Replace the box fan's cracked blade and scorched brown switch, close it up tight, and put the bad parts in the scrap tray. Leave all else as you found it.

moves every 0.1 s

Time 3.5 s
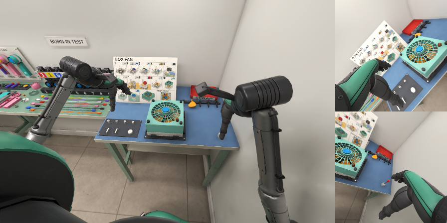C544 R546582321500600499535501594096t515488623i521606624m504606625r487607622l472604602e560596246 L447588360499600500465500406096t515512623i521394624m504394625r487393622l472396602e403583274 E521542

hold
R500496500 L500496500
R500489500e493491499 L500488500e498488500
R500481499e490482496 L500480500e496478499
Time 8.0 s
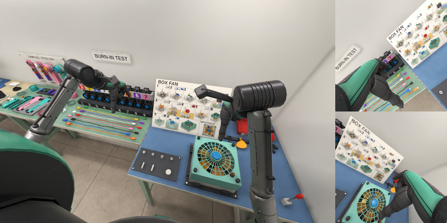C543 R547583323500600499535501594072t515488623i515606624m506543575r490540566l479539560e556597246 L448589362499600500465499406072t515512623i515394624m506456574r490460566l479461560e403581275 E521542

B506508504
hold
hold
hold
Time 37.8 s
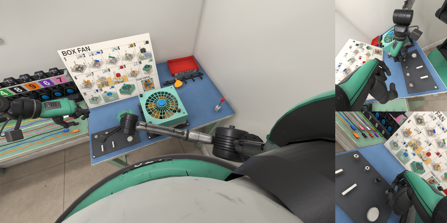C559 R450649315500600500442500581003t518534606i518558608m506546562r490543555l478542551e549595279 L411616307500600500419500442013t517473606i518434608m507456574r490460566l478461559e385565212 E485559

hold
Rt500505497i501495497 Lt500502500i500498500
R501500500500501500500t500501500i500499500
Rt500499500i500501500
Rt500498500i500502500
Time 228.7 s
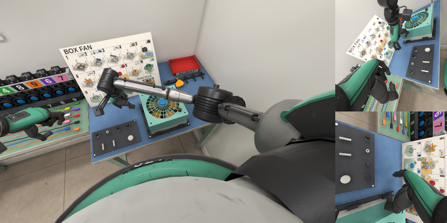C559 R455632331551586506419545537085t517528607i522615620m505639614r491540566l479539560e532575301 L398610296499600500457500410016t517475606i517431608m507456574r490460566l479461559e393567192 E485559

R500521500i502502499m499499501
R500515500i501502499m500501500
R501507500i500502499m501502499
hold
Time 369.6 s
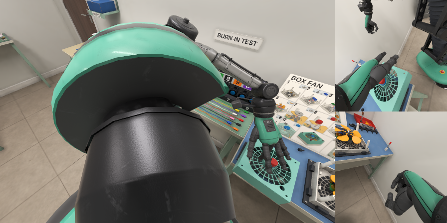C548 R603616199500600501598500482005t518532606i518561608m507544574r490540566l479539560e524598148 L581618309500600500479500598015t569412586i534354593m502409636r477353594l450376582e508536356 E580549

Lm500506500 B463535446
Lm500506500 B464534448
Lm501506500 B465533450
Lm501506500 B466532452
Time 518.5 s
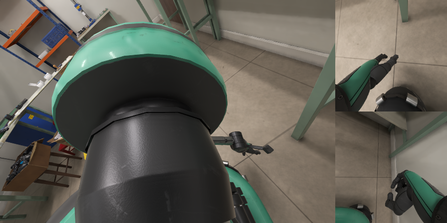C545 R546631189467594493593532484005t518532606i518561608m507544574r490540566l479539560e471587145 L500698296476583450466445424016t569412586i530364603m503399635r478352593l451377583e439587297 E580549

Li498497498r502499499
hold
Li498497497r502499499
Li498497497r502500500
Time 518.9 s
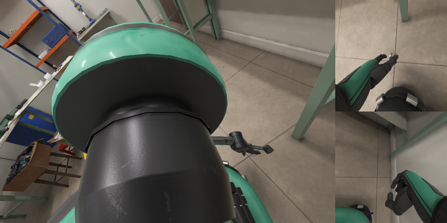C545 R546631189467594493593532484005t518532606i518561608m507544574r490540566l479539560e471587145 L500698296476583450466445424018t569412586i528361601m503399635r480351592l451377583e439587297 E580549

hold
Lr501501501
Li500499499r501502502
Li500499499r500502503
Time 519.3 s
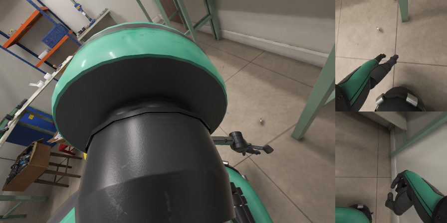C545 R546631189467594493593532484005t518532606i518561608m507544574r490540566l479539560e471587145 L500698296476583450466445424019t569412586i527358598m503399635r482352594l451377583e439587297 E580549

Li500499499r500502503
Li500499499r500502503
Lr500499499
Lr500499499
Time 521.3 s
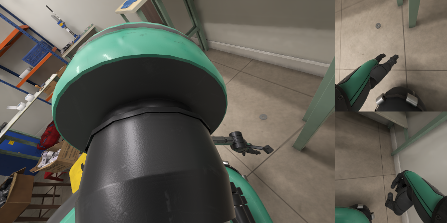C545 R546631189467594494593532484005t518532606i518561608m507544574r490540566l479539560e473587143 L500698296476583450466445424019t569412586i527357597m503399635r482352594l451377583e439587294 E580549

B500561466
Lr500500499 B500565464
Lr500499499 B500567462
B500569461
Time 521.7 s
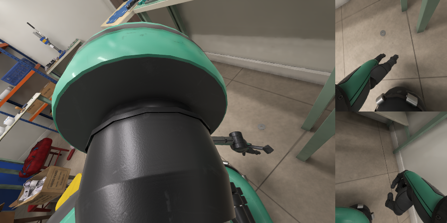C545 R546631189467594493593532484005t518532606i518561608m507544574r490540566l479539560e473587142 L500698296476583450466445424019t569412586i527357597m503399635r482352594l451377583e439587293 E580549

Lr500501502 B500569461
Lr500499499 B501569461
Lr500499499 B501568461
B500567462
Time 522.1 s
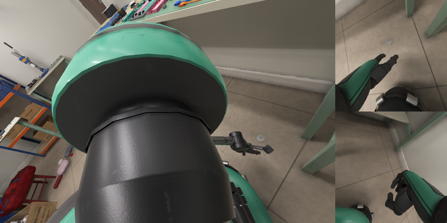C545 R546631189467594493593532484005t518532606i518561608m507544574r490540566l479539560e473587142 L500698296476583450466445424019t569412586i527357597m503399635r482352594l451377583e439587293 E580549

Lr500499499 B500564464
B500561466
Lr500499499 B500557468
B499552471
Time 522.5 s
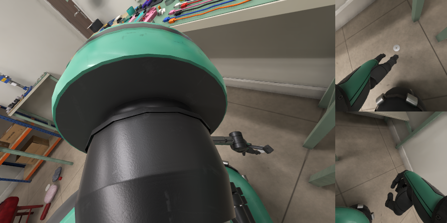C545 R546631189467594493593532484005t518532606i518561608m507544574r490540566l479539560e473587143 L500698296476583450466445424019t569412586i527357597m503399635r482351593l451377583e439587294 E580549

B499547474
B500541477
Lr500501501 B500534480
B500527484
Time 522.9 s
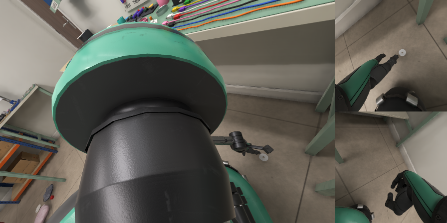C545 R546631189467594493593532484005t518532606i518561608m507544574r490540566l479539560e472587144 L500698296476583450466445424019t569412586i527357597m503399635r482352593l451377583e439587295 E580549

Lr500501501 B499520489
Lr501502503 B499513493
B500506497
hold
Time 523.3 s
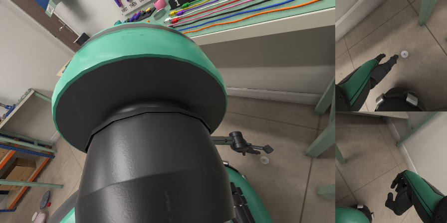C545 R546631189467594493593532484005t518532606i518561608m507544574r490540566l479539560e471587145 L500698296476583450466445424019t569412586i527357597m503399635r483354596l451377583e439587297 E580549

Lr500499499
hold
hold
Lr500499499
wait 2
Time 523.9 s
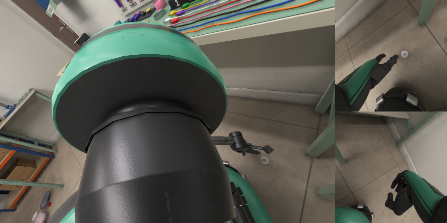C545 R546631189467594493593532484005t518532606i518561608m507544574r490540566l479539560e471587145 L500698296476583450466445424019t569412586i527357597m503399635r482352594l451377583e439587297 E580549

Li507498498m501468486r495501501l499500500
Li508497496m503446465r495500499l499499499
hold
hold
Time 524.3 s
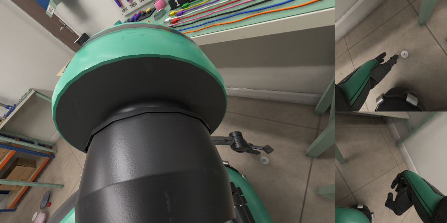C545 R546631189467594493593532484005t518532606i518561608m507544574r490540566l479539560e471587145 L500698296476583450466445424045t569412586i534354593m505350607r478354596l451377583e439587297 E580549

Lm500493491
Lm500497496r499497496
hold
hold
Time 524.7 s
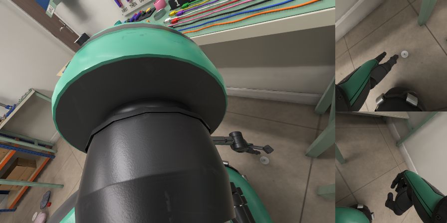C545 R546631189467594493593532484005t518532606i518561608m507544574r490540566l479539560e471587145 L500698296476583450466445424048t569412586i535354593m506344599r477353595l451377583e439587297 E580549

hold
L501507496499505500500
L502515492499510501500
L502520489498513501500
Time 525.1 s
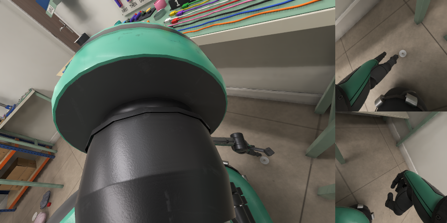C545 R546631189467594493593532484005t518532606i518561608m507544574r490540566l479539560e471587145 L501701294472583451461444427048t569412586i535354593m506343598r477352594l451377583e442589298 E580549

L502521487498515501500
L502523487498516501500
L503523486498516501500
L503523486498516501500
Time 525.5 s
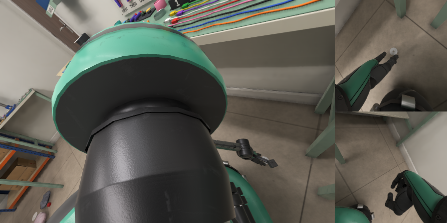C545 R546631189467594493593532484005t518532606i518561608m507544574r490540566l479539560e471587145 L501711289460580456447441440048t569412586i535354593m506343598r477352594l451377583e451593298 E580549

L502522487498515501500
L502518489499513500500
L501514492499510500500
L501507496
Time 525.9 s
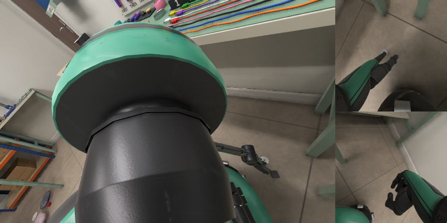C545 R546631189467594493593532484005t518532606i518561608m507544574r490540566l479539560e471587145 L501719285451579463437438453048t569412586i535354593m506343598r477352594l451377583e460596296 E580549

L501502499500501500500
hold
hold
hold
L505505501
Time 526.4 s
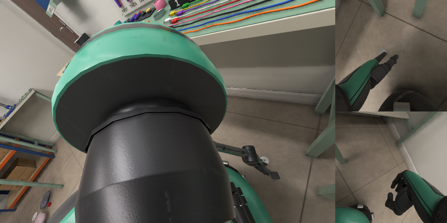C545 R546631189467594493593532484005t518532606i518561608m507544574r490540566l479539560e471587145 L502719285450579463437438453048t569412586i535354593m506343598r477352594l451377583e461597296 E580549

L511511503
L512514503
L509514503
L505512502
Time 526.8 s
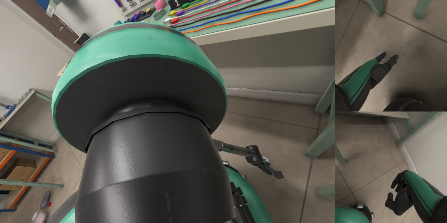C545 R546631189467594493593532484005t518532606i518561608m507544574r490540566l479539560e471587145 L506725286450579463437438453048t569412586i535354593m506343598r477352594l451377583e471599294 E580549

L502509502
L501507501
L500505500
L500503499
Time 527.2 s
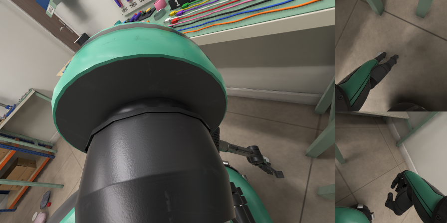C545 R546631189467594493593532484005t518532606i518561608m507544574r490540566l479539560e471587145 L506728286451579463437438453048t569412586i535354593m506343598r477352594l451377583e478599292 E580549

L500503500500501500500
hold
hold
Lm501500499
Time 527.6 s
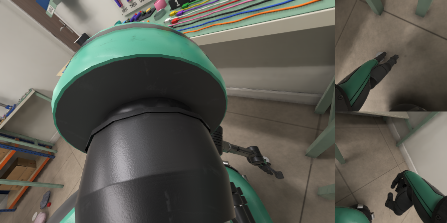C545 R546631189467594493593532484005t518532606i518561608m507544574r490540566l479539560e471587145 L507729287451579464436439453049t569412586i535354593m505343598r477352594l451377583e479599291 E580549

hold
hold
hold
Lm500499498
hold
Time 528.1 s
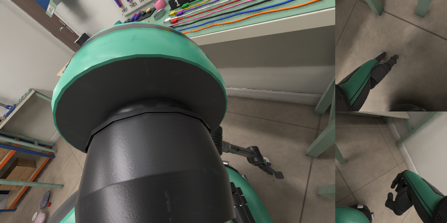C545 R546631189467594493593532484005t518532606i518561608m507544574r490540566l479539560e471587145 L507729287451579464436439453048t569412586i535354593m506345600r477352594l451377583e479599291 E580549

Lm500499497 B500497501
Lm500499497 B500487504
Lm500499496 B501473509
Lm501499496 B502459514
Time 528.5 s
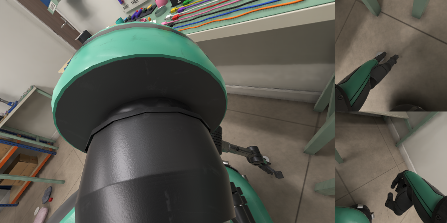C545 R546631189467594493593532484005t518532606i518561608m507544574r490540566l479539560e470587147 L507729286451579464436439453049t569412586i535354593m504342596r477352594l451377583e479599293 E580549

Lm502499496 B502448517
B502442519
Lm502500500 B503440520
Lm500501503 B503441520
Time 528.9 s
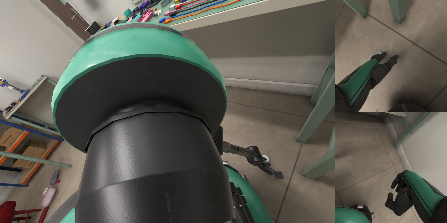C545 R546631189467594493593532484005t518532606i518561608m507544574r490540566l479539560e470587149 L506729287450579464436439453049t569412586i535354593m506342593r477352594l451377583e479599294 E580549

Lm500502504 B502445519
Lm499503506 B502454516
Lm500501503 B501465511
Lm499500500 B501479507
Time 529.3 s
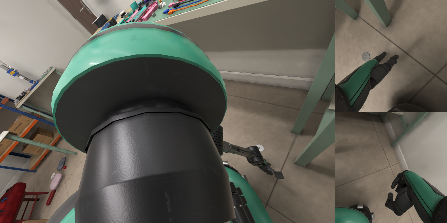C545 R546631189467594494593532484005t518532606i518561608m507544574r490540566l479539560e470587147 L506729287450579464436438454049t569412586i535354593m506343598r477352594l451377583e479599293 E580549

Lm500499499 B501491504
B506493505
B513485511
B522473519
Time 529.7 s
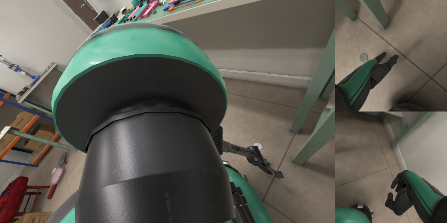C545 R546631189467594493594531484005t518532606i518561608m507544574r490540566l479539560e470587146 L507729286450579463436438454049t569412586i535354593m506343598r477352594l451377583e479599292 E580549

B529464525
B534458529
B537454532
B539452534
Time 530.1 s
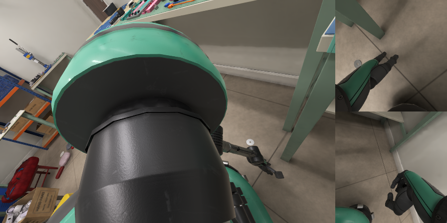C545 R546631189467594493593532484005t518532606i518561608m507544574r490540566l479539560e468587147 L507729286450579463436438454049t569412586i535354593m506343597r477352594l451377583e478599293 E580549

B539453534
B537456532
B532461528
B526468523
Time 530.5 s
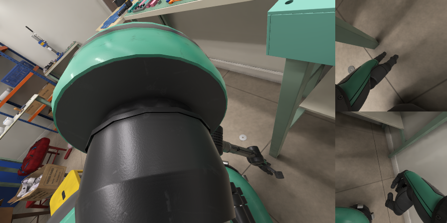C545 R546631189467594494593532484005t518532606i518561608m507544574r490540566l479539560e468587147 L506729287450579464437438454049t569412586i535354593m506343597r477352594l451377583e478599293 E580549

B519477517
B511487509
hold
hold
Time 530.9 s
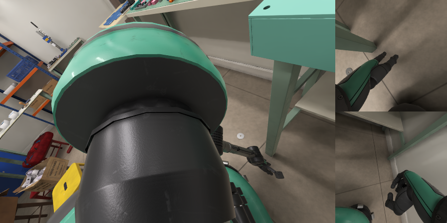C545 R546631189467594493593532484005t518532606i518561608m507544574r490540566l479539560e471587145 L506729287450579464436438454049t569412586i535354593m506343597r477352594l451377583e480599291 E580549

hold
hold
hold
hold
hold
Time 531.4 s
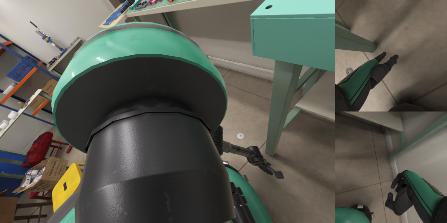C545 R546631189467594493593532484005t518532606i518561608m507544574r490540566l479539560e471587145 L506729286450579464436438454049t569412586i535354593m506343597r477352594l451377583e480599291 E580549

L495489501
L489479503500498500500
L486481508500492500500
L488488511500486500500
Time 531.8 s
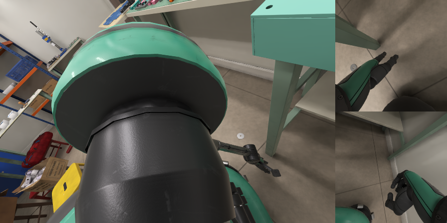C545 R546631189467594493593532484005t518532606i518561608m507544574r490540566l479539560e471587145 L503723288452579461439439450049t569412586i535354593m506343597r477352594l451377583e467598295 E580549

L487493514500484500500
L487495516500484500500
L487496517499483500500
L488496516499483500500
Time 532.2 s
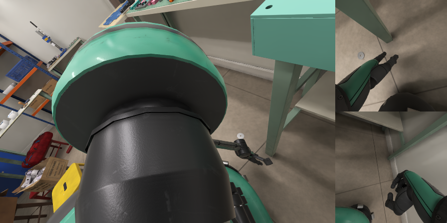C545 R546631189467594493593532484005t518532606i518561608m507544574r490540566l479539560e471587145 L498721294463579451452439437049t569412586i535354593m506343597r477352594l451377583e459596297 E580549

L489497514500486501500
L491497510500490501500
L495498505500494500500
hold
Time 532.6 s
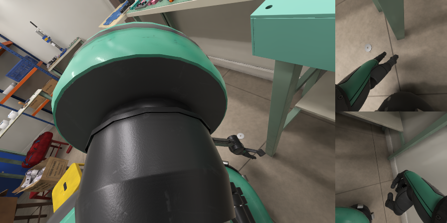C545 R546631189467594493593532484005t518532606i518561608m507544574r490540566l479539560e471587145 L495719298471579445463438430049t569412586i535354593m506343597r477352594l451377583e455594298 E580549

hold
B500501500
B501510500
B502525500
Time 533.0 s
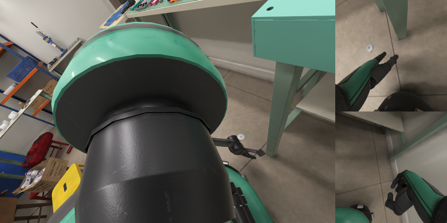C544 R546632189467594494593532483005t518532606i518561608m507544574r490540566l479539560e471588145 L495719299471579446463439430049t569412586i535354593m506343597r477352594l451377583e455595298 E580549

L500501501 B502538499
B502542499
B502535499
B502519500
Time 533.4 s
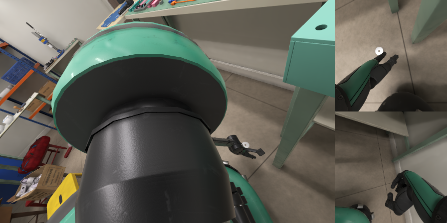C545 R546631189467594493593532484005t518532606i518561608m507544574r490540566l479539560e472587143 L495720297472578445464438430049t569412586i535354593m506343597r477352594l451377583e455594296 E580549

hold
hold
hold
hold
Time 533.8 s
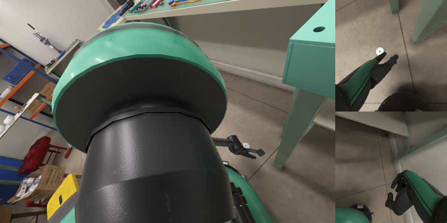C545 R546631189467594493593532484005t518532606i518561608m507544574r490540566l479539560e471587145 L495720298471579445463438430049t569412586i535354593m506343597r477352594l451377583e455594298 E580549

hold
hold
hold
L504505509
L508511517
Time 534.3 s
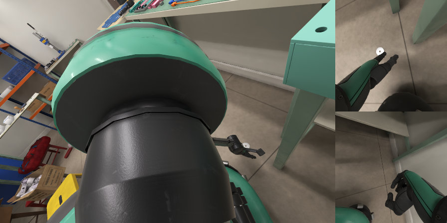C545 R546631189467594493593532484005t518532606i518561608m507544574r490540566l479539560e471587145 L495720299471579445464438430049t569412586i535354593m506343597r477352594l451377583e456595298 E580549

L509514518
L507515513
L505512507
L502509504
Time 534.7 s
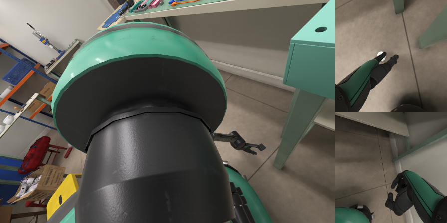C545 R546631189467594493593532484005t518532606i518561608m507544574r490540566l479539560e471587145 L498726305472578445464438430049t569412586i535354593m506343597r477352594l451377583e469597299 E580549

L500506502
L501505500
L500504500
L500503500
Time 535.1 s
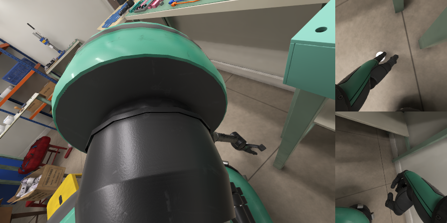C545 R546631189467594493593532484005t518532606i518561608m507544574r490540566l479539560e471587145 L499729306472579445464438430049t569412586i535354593m506343597r477352594l451377583e474598299 E580549

L499502500m500499499
hold
hold
hold
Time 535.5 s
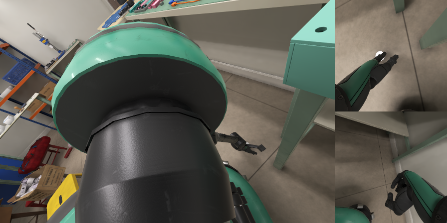C545 R546631189467594493593532484005t518532606i518561608m507544574r490540566l479539560e471587145 L499729306472580446463439429049t569412586i535354593m506341595r477352594l451377583e476598298 E580549

Lm499501501
hold
hold
L502500490499502501500
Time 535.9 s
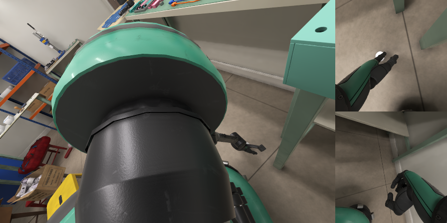C545 R546631189467594493593532484005t518532606i518561608m507544574r490540566l479539560e471587145 L499729306472580447463440429049t569412586i535354593m505343597r477352594l451377583e476598298 E580549

L504500482499505501500
L505499477498508501500
L505499477498508501500m502500499
L505499477498508500500m503500499
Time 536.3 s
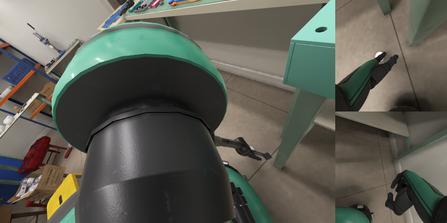C545 R546631189467594493593532484005t518532606i518561608m507544574r490540566l479539560e471587145 L501729298466580450456440433049t569412586i535354593m503343597r477352594l451377583e475598295 E580549

L505500476498509500500m503499498
L504500477498510501500m503498496
L505499477498510501500m504498496
L505499477499510501500m504498495
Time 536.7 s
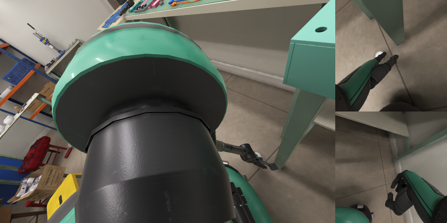C545 R546631189467594493593532484005t518532606i518561608m507544574r490540566l479539560e471587145 L503729289460579455448439440049t569412586i535354593m506342596r477352594l451377583e475599292 E580549

L505500477499510501500m503498495
L505500478499510500500m501497494
L504499478499509500500m501497494
L504499479499507500500m500497494
